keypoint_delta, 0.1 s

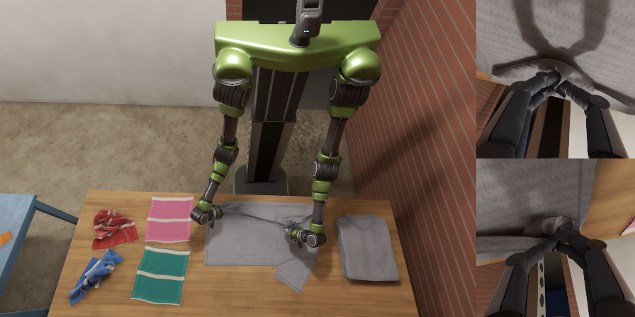R -119 1470 417, 0 89 46, -99 -8 14, 0, tips 0 -6 144, 12 8 146, -12 7 145. L 314 1463 316, 0 85 52, -98 10 -16, 0, tips 0 11 144, 12 -2 146, -12 -2 145. Base. Camera 2293, 0 89 46, 100 0 0

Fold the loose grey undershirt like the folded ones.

R499492509501501498501501498t500525485i500481491m500482491 L501485516495502498504501499t500475486i500519489m500518490
